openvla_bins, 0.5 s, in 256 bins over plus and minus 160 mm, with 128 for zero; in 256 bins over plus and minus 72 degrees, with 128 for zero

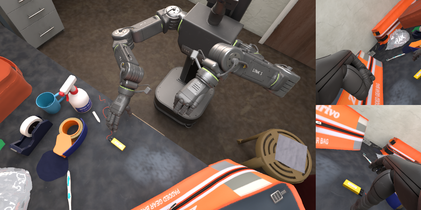R -143 69 738, -4 75 66, -52 55 -65, 81, tips 13 -10 103, 17 89 104, 4 89 105, -11 90 102, -24 88 86. L 55 13 556, -33 62 71, 63 -42 65, 0, tips 18 -37 68, 15 -37 103, 5 -37 63, -9 -34 56, -19 -32 51. Camera 819, 9 -44 -89

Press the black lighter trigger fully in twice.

done
